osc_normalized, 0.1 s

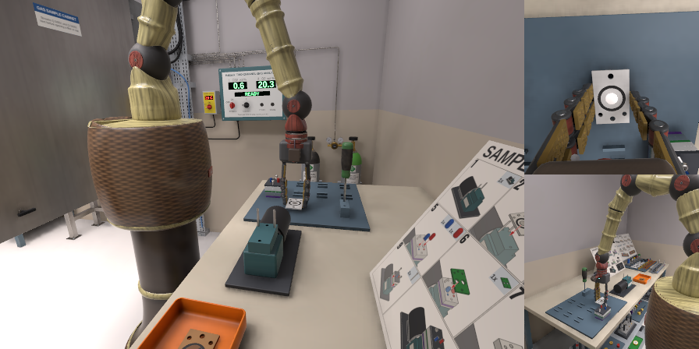R 497 -157 38, -1 0 -100, -98 21 1, 47. Camera 426 -908 336, -4 96 -28, 100 3 -3

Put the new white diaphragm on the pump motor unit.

[-0.018, -0.054, 0.091, 0.000, 0.000, 0.000, 0.31]
